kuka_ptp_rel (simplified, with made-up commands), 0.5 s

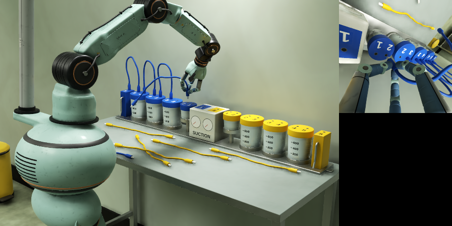R joints 8 49 69 37 63 -113, 639 40 207, 8 52 -85, 6 85 53, 8, tips 0 -16 144, 10 3 146, -9 3 145. Torso joints 315. Base. Camera -978 -1271 676, 72 63 -27, 66 -75 0

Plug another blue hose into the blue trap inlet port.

PTP_REL {A1 -0.01, A2 1.04, A3 -2.02, A4 -0.58, A5 1.44, A6 0.06}
GRIP(18.3)
